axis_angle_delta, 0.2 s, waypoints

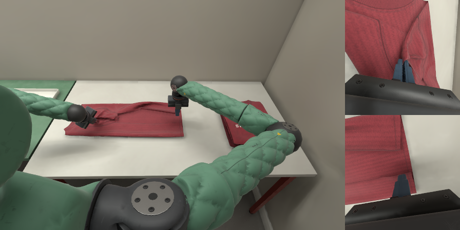R 724 -326 880, 0 0 -100, 1 -100 0, 0. L 704 162 841, 55 1 -83, 72 -49 48, 4. Base. Camera -12 -269 1625, 70 -3 -72, -2 -100 2

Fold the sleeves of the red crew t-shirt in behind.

right position: 3.1 0.3 -1.3; rotation: -0.27 -0.96 0.03 0.2; gripper: 0.0
left position: 0.0 0.0 0.0; gripper: 0.0
base: 0.0 0.0 0.0
